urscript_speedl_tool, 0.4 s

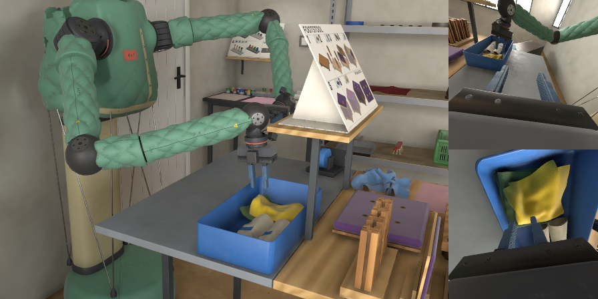R 117 478 1246, 11 99 -6, 88 -12 -47, 30. L 167 364 1636, -47 15 -87, -88 0 47, 60. Base. Camera 1385, 1 28 96, 100 -2 0

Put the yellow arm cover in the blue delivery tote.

speedl(in_tool([0.000, -0.005, -0.001, 0.03, 0.00, 0.00]), a=5) # right
rq_move(185) # right
speedl(in_tool([0.000, 0.000, 0.000, 0.00, 0.00, 0.00]), a=5) # left
rq_move(117) # left
set_base([0.000, 0.000, 0.000])
